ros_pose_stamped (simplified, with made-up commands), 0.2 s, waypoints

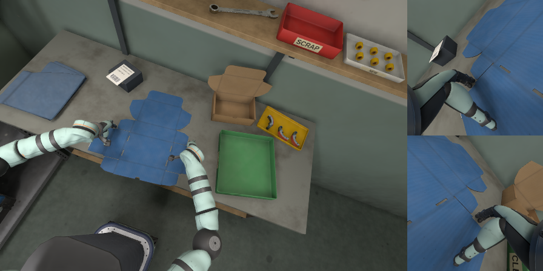R 640 -207 867, -12 -1 -99, 98 13 -12, 81, tips 13 -10 103, 18 89 104, 4 85 105. L 593 162 867, -11 -1 -99, -99 -12 11, 81, tips 13 10 103, 18 -89 104, 2 -84 105. Base. Camera 330 -245 1757, 43 0 -90, 32 -94 15
right_pose: {position: {x: 0.6404, y: -0.2065, z: 0.8673}, orientation: {x: -0.657, y: -0.751, z: 0.042, w: 0.040}}
right_gripper: {position: 0.0806}
right_thumb: {thumb_x: 0.0127, thumb_y: -0.0105, thumb_z: 0.1033}
right_index: {index_x: 0.0178, index_y: 0.0894, index_z: 0.1041}
right_middle: {middle_x: 0.0043, middle_y: 0.0854, middle_z: 0.1052}
left_pose: {position: {x: 0.5931, y: 0.1623, z: 0.8672}, orientation: {x: 0.748, y: -0.661, z: -0.039, w: 0.040}}
left_gripper: {position: 0.0806}
left_thumb: {thumb_x: 0.0128, thumb_y: 0.0104, thumb_z: 0.1033}
left_index: {index_x: 0.0178, index_y: -0.0892, index_z: 0.1042}
left_middle: {middle_x: 0.0021, middle_y: -0.0843, middle_z: 0.1054}
base: {forward: 0.0000, left: 0.0000, turn_left: 0.000}

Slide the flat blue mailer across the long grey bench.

right_pose: {position: {x: 0.6398, y: -0.2076, z: 0.8646}, orientation: {x: -0.658, y: -0.751, z: 0.046, w: 0.042}}
right_thumb: {thumb_x: 0.0126, thumb_y: -0.0103, thumb_z: 0.1033}
right_index: {index_x: 0.0178, index_y: 0.0890, index_z: 0.1043}
right_middle: {middle_x: 0.0034, middle_y: 0.0908, middle_z: 0.1051}
left_pose: {position: {x: 0.5919, y: 0.1615, z: 0.8642}, orientation: {x: 0.747, y: -0.662, z: -0.043, w: 0.046}}
left_thumb: {thumb_x: 0.0127, thumb_y: 0.0103, thumb_z: 0.1033}
left_index: {index_x: 0.0178, index_y: -0.0890, index_z: 0.1043}
left_middle: {middle_x: 0.0037, middle_y: -0.0855, middle_z: 0.1059}
base: {forward: 0.0003, left: -0.0004, turn_left: 0.000}
